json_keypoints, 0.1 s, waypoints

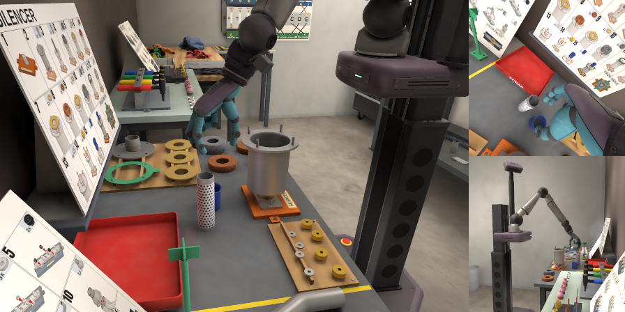R 538 243 192, -14 -1 -99, 98 14 -14, 54, tips 16 14 125, 24 83 126, 6 84 125, -10 40 65, -21 39 59. Base. Camera 601 894 469, -14 -90 -42, -99 14 2
{"arm": {"points": [554.2, 243.7, 310.7, 501.4, 237.5, 196.9, 574.0, 248.2, 186.7], "thumb": [15.6, 14.0, 124.7], "index": [23.6, 82.5, 125.7], "middle": [6.2, 83.6, 125.4], "ring": [-9.5, 40.5, 65.4], "little": [-20.9, 39.4, 59.2]}, "base": [0.0, 0.0, 0.000]}

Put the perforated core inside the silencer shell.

{"arm": {"points": [570.0, 271.9, 284.4, 535.0, 266.6, 164.5, 604.4, 276.7, 164.3], "thumb": [15.4, 12.0, 124.6], "index": [23.6, 81.2, 125.7], "middle": [6.2, 81.1, 125.4], "ring": [-9.5, 40.5, 65.6], "little": [-21.4, 39.4, 59.8]}, "base": [-0.1, 0.6, 0.000]}
